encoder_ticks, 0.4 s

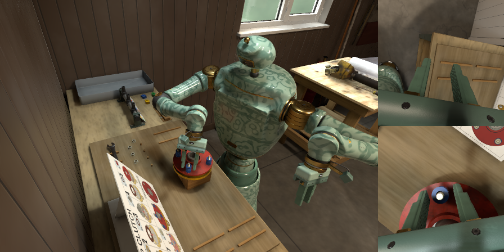R joints 87 16 -71 105 99 -114 -92, 514 11 150, 35 20 -92, 50 -86 0, 38. L joints 97 89 -66 132 126 -121 -27, 400 413 220, 30 15 -94, 91 -35 24, 32. Torso joints 266. Base. Camera 988 414 832, -60 -52 -61, -69 72 5
3034,2234,1240,3240,3169,752,1007,38,3148,3062,1302,3545,3487,669,1738,32,266,0,0,2048

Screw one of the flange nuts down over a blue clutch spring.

3073,2317,1273,3259,3300,702,993,38,3149,3061,1303,3544,3489,666,1740,32,265,0,0,2048
